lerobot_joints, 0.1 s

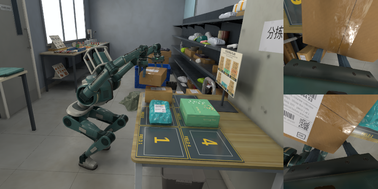R joints 139 -5 -105 43 139 -115 8, 425 14 947, -4 -3 -100, 70 -72 0, 70. L joints 138 31 -108 56 113 -112 -66, 512 285 947, 17 4 -99, -99 -2 -17, 44. Torso joints 22. Base. Camera 872 -1404 1307, -28 90 -34, 95 31 3
{"right_j1.pos": 139.3, "right_j2.pos": -5.0, "right_j3.pos": -105.5, "right_j4.pos": 43.5, "right_j5.pos": 139.1, "right_j6.pos": -115.5, "right_j7.pos": 7.8, "right_grip.pos": 64, "left_j1.pos": 137.9, "left_j2.pos": 31.2, "left_j3.pos": -107.8, "left_j4.pos": 55.6, "left_j5.pos": 113.2, "left_j6.pos": -111.6, "left_j7.pos": -65.7, "left_grip.pos": 40, "t1.pos": 21.7, "forward.pos": 0.0, "left.pos": 0.0, "turn_left.pos": 0.0}

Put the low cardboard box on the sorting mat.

{"right_j1.pos": 139.5, "right_j2.pos": -5.9, "right_j3.pos": -105.2, "right_j4.pos": 42.8, "right_j5.pos": 139.1, "right_j6.pos": -115.2, "right_j7.pos": 7.1, "right_grip.pos": 59, "left_j1.pos": 138.3, "left_j2.pos": 30.8, "left_j3.pos": -107.4, "left_j4.pos": 56.3, "left_j5.pos": 113.9, "left_j6.pos": -111.5, "left_j7.pos": -64.8, "left_grip.pos": 40, "t1.pos": 21.9, "forward.pos": 0.0, "left.pos": -12.2, "turn_left.pos": 0.0}
